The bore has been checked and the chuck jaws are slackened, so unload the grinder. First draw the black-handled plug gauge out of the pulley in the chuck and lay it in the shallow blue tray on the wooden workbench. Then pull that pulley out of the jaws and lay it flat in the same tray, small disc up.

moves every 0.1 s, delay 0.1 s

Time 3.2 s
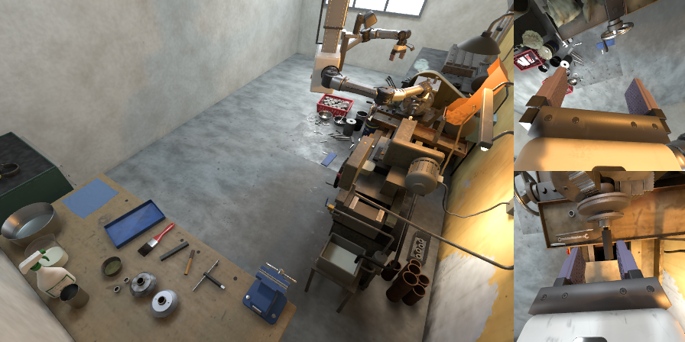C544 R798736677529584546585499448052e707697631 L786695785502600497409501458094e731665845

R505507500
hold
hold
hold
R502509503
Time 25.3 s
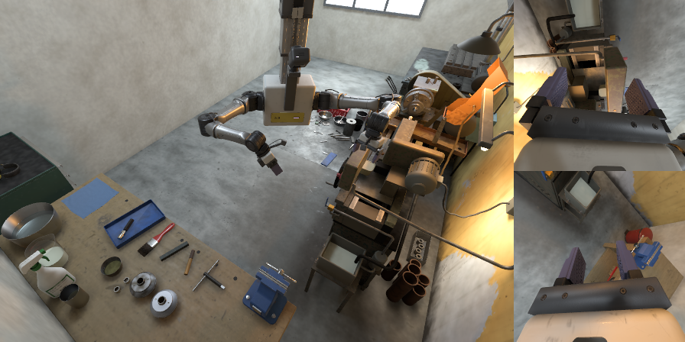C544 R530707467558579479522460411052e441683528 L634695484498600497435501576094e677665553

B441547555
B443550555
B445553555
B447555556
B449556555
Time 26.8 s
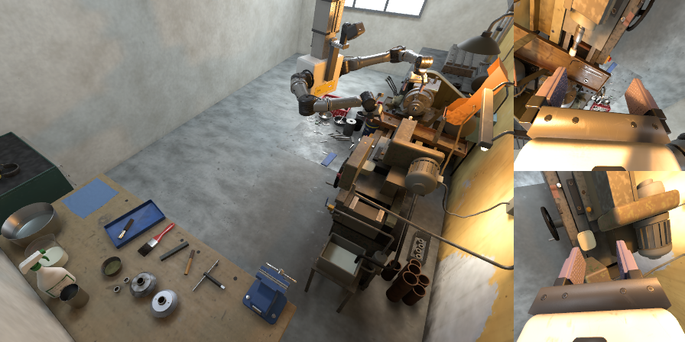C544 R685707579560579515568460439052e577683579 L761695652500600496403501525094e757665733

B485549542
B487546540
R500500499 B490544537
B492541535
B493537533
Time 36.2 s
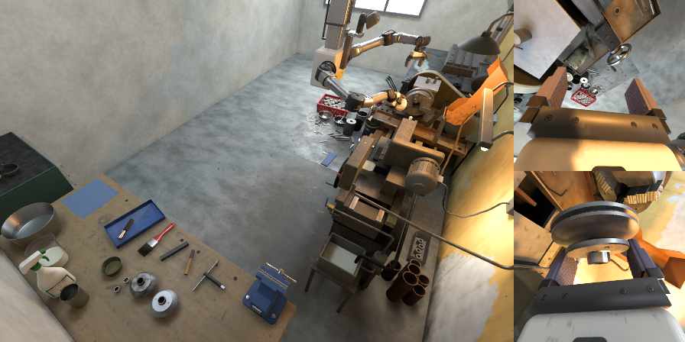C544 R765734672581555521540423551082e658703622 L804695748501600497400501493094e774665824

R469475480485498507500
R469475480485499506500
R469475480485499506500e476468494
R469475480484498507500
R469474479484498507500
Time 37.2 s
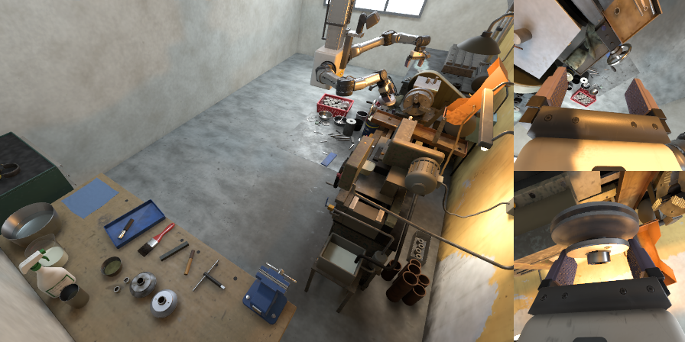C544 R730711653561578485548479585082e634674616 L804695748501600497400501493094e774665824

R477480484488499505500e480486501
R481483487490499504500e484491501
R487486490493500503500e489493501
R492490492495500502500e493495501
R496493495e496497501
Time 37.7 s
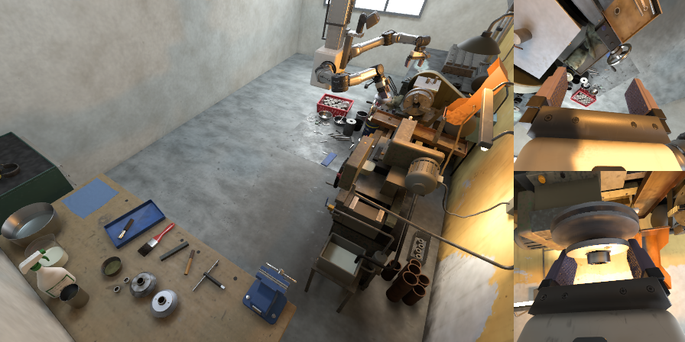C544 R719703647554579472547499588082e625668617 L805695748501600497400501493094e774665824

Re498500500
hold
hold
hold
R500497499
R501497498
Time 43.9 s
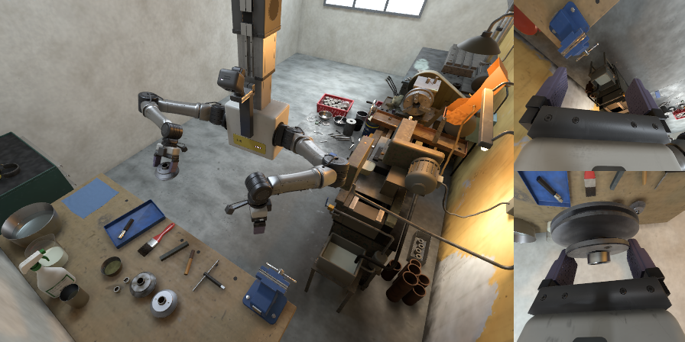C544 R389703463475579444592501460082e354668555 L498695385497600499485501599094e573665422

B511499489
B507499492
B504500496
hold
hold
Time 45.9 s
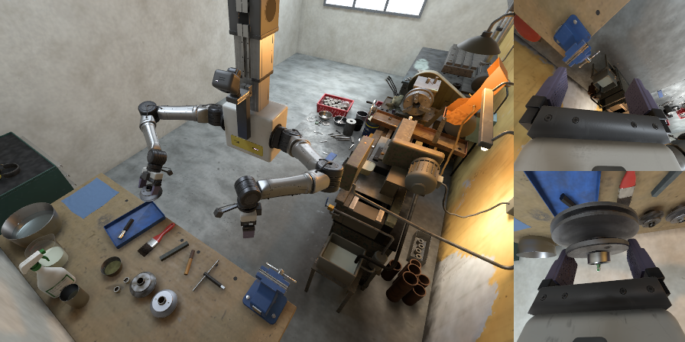C544 R359742461467579448585500447082e348686561 L491695382497600499488501599094e566665415

R473537498500503500500
R473537498500503500500
R475535499500503500500
R478531500501503500500
R483522499
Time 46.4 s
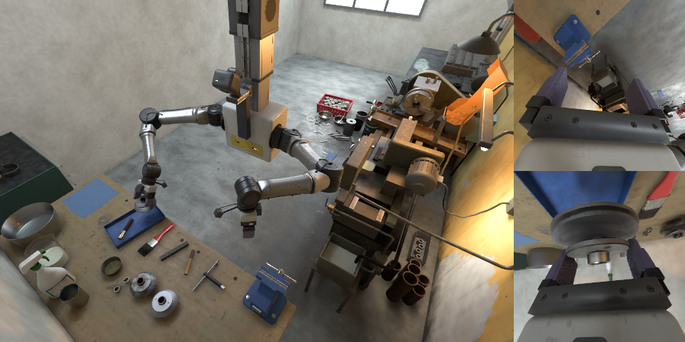C544 R345764461464579450581500442082e348695558 L491695382497600499488501599094e566665415

R488513499500501500500
R494504499
hold
hold
hold
hold
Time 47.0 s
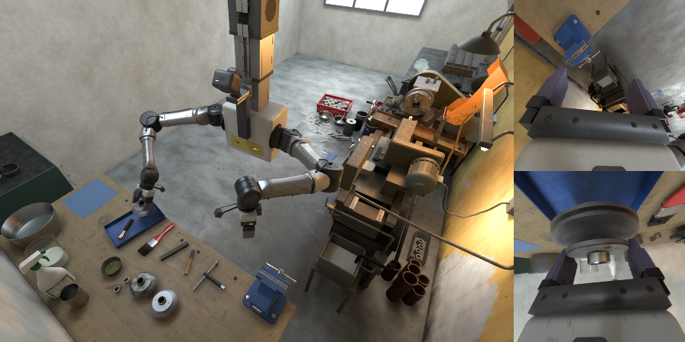C544 R341771460464579451581500441082e348699556 L491695382497600499488501599094e566665415

hold
R499495500
R499494501
hold
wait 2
R499505499
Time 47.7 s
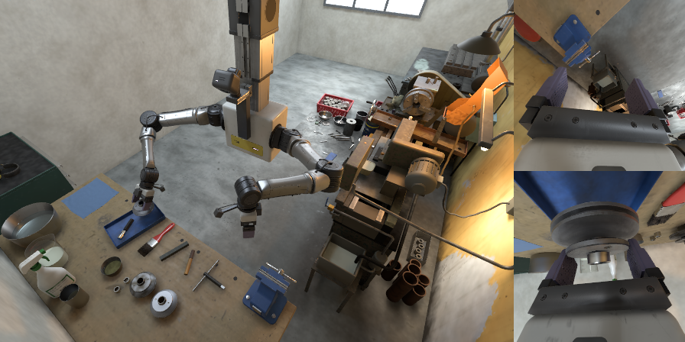C544 R341770461464579451581500441082e348698557 L491695382497600499488501599094e566665415

R499515499
R500522500500500499500
R500521500
R500515500e501506494
R499507500e501504494
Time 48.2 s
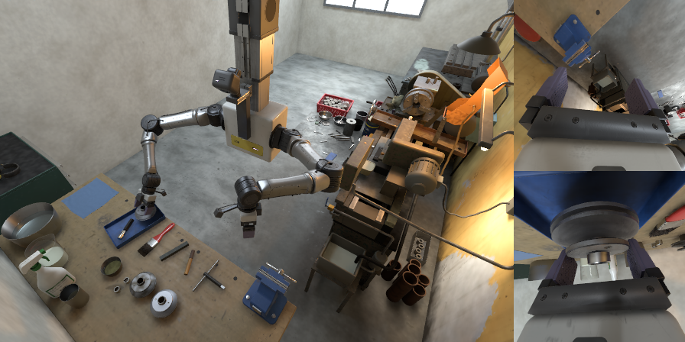C544 R341781460464579450581499441082e349703554 L492695382497600499488501599094e566665415

R499501500e500500499
R499498500
hold
hold
R500496500
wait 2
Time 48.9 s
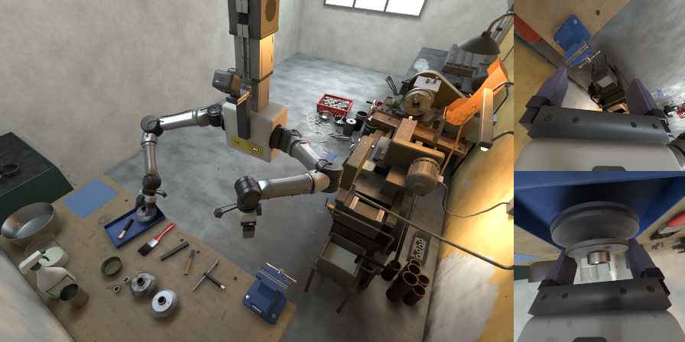C544 R341783460464579451581500441082e349704553 L491695382497600499488501599094e566665415

hold
R499499499500500500512
hold
hold
hold
hold
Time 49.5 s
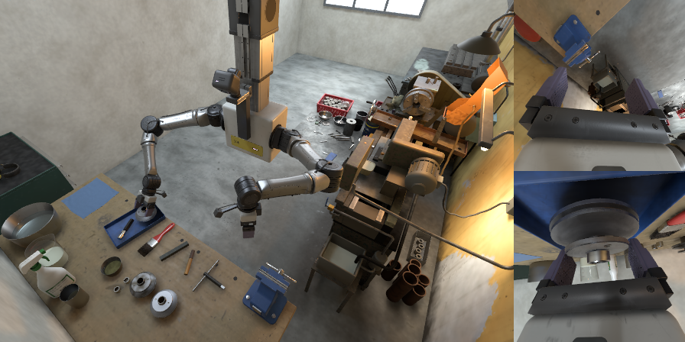C544 R341782460464579450581499441090e349704553 L491695382497600499488501599094e566665415

hold
hold
hold
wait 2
R500501501
R501502501
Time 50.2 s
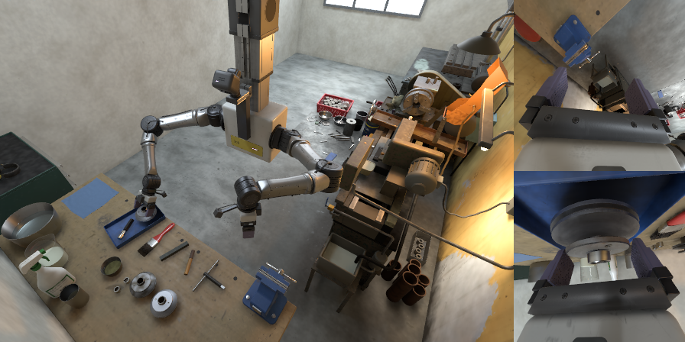C544 R341782460464579451581500441094e349704553 L491695382497600499488501599094e566665415

hold
hold
hold
R503492504
R506484509499500500500
R508475513
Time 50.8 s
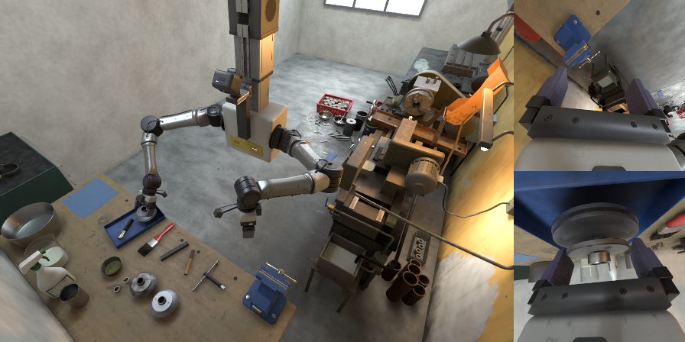C544 R342782461464579451581499441094e349704554 L491695382497600499488501599094e566665415

R509469515
R511461515
R511457516
R511456516
R510458515
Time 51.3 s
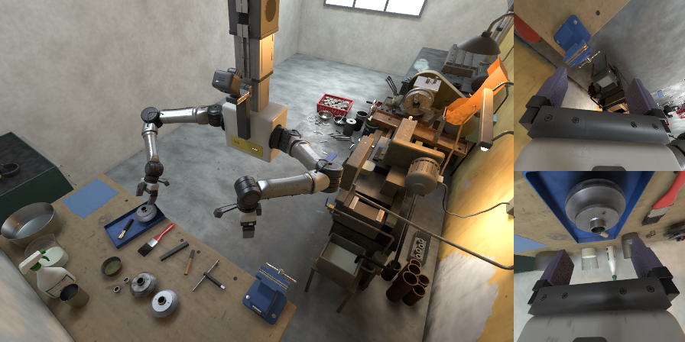C544 R347764469464579450581499441094e348696566 L491695382497600499488501599094e566665415

R508467511e500487516
R505478507e502491509
R503489503e501495503
hold
hold
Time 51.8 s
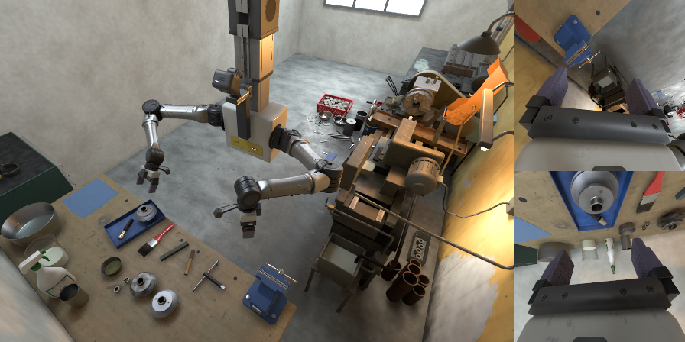C544 R351749474464579450581499441094e348691574 L491695382497600499488501599094e566665415

hold
hold
hold
hold
hold
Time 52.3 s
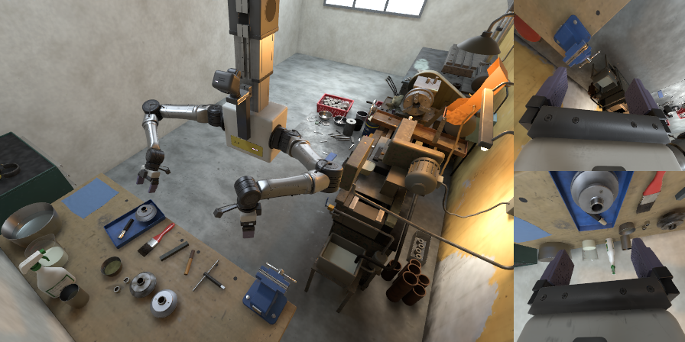C544 R351749474464579450580499441094e348691574 L491695382497600499488501599094e566665415

hold
hold
hold
hold
hold
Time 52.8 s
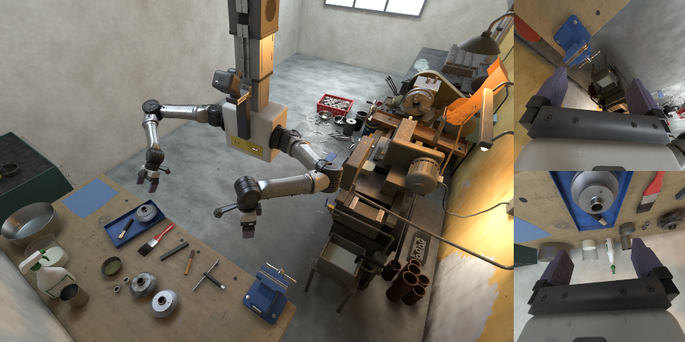C544 R351749474464579450580499441094e348691574 L491695382497600499488501599094e566665415

done
